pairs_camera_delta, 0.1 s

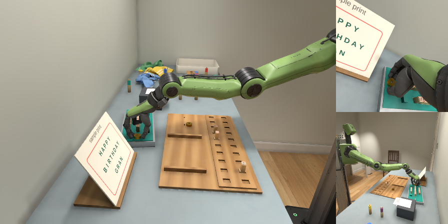R -113 83 859, -8 93 36, -97 -15 18, 26, tips 11 24 123, 23 64 126, 5 65 125, -10 43 56. Base. Camera 482, 3 -91 -42

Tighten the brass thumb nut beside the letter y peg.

position x=+0 y=+1 z=+0 rotation rx=-0.2 ry=+0.1 rz=+0.1 grip=+20 thumb thumb_x=+5 thumb_y=-11 thumb_z=+1 index index_x=+1 index_y=+10 index_z=+0 middle middle_x=+1 middle_y=+9 middle_z=+0 ring ring_x=+0 ring_y=-1 ring_z=+5
